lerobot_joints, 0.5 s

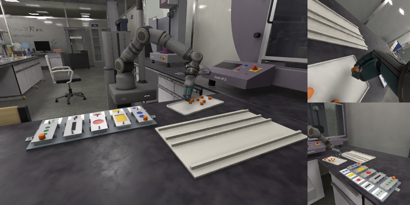R joints -28 40 16 81 125 -72 -65, 517 214 855, 4 -6 -100, 63 -77 7, 11, tips 12 28 104, 18 52 106, 4 50 105. Torso joints 459. Base. Camera 1146 -219 1112, -87 34 -35, 37 93 -1
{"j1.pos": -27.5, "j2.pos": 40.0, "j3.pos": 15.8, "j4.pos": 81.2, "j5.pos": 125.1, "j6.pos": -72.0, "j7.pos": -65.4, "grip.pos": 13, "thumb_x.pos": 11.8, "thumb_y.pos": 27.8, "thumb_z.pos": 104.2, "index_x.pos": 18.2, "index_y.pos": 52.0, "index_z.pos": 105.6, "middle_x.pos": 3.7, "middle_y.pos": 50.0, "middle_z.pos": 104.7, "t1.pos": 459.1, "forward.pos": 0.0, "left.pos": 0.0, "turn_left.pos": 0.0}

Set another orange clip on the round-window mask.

{"j1.pos": -13.7, "j2.pos": 30.5, "j3.pos": 12.7, "j4.pos": 91.9, "j5.pos": 125.6, "j6.pos": -63.7, "j7.pos": -71.0, "grip.pos": 0, "thumb_x.pos": 14.2, "thumb_y.pos": 32.4, "thumb_z.pos": 103.3, "index_x.pos": 17.2, "index_y.pos": 46.2, "index_z.pos": 103.6, "middle_x.pos": 3.7, "middle_y.pos": 51.0, "middle_z.pos": 104.7, "t1.pos": 459.1, "forward.pos": 0.0, "left.pos": -0.1, "turn_left.pos": 0.0}
